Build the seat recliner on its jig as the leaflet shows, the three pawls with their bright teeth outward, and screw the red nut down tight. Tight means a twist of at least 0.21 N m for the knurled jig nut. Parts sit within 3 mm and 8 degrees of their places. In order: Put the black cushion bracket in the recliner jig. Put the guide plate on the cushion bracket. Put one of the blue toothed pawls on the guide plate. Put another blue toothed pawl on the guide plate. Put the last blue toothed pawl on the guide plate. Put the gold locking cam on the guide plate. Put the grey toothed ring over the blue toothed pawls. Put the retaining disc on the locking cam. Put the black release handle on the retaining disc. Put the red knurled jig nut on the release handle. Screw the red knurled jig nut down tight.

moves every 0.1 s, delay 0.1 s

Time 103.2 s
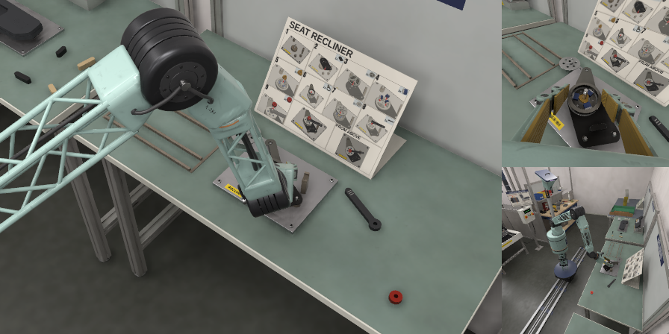C550 R513822519505565576600499494085e469657435

R500505500
R500504500
hold
hold
R500500500499500500510
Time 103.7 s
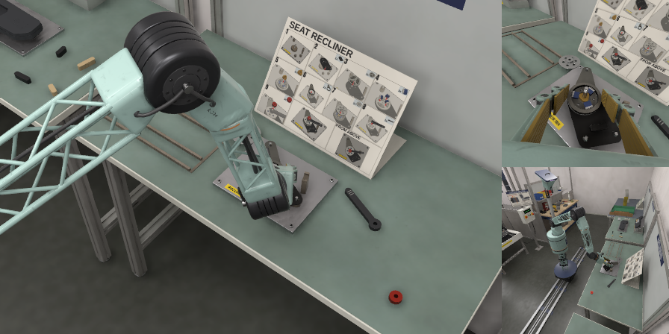C550 R513824519505565576600499494085e470659435

hold
hold
hold
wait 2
R500494500
R500486500
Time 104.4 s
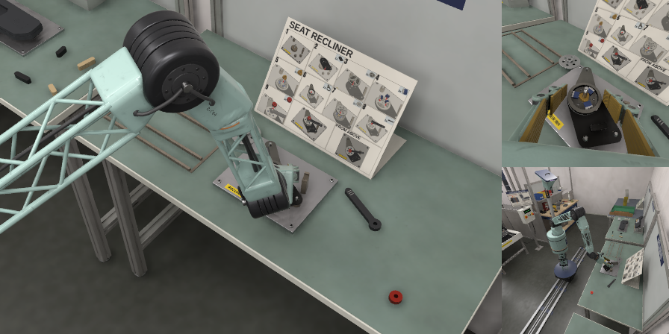C550 R513824519505566575600499494096e469659435

R498474503501500500500
R496467509501499500477
R490470522501497500500
R484477536502496501500
R479491548502496501500
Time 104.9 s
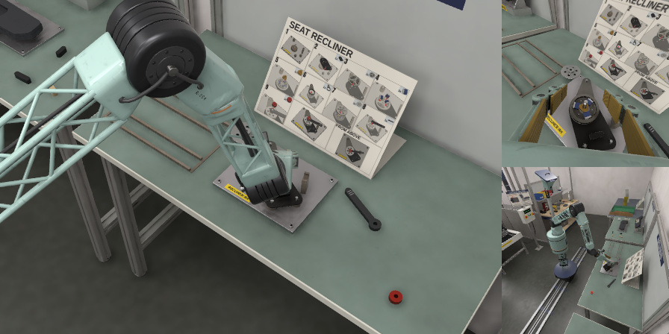C550 R511811523504564576600499496093e464649436

R477501554503496500500
R477512553503496500500
R479520546504496500500
R485520532504497499500
R491516519503498499500
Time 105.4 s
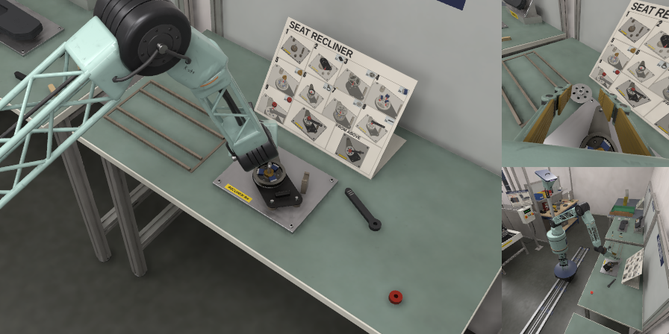C550 R499813549497562578600500503073e457655452

R496509508
hold
hold
hold
hold
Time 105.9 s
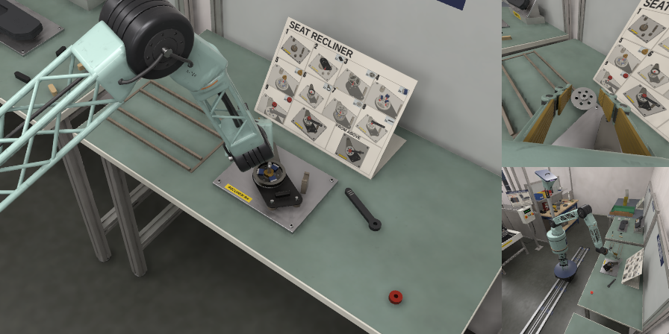C550 R497817554496560580600499505073e458660456

hold
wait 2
R500503502
R500506505
R500512509499500500500
R500516511
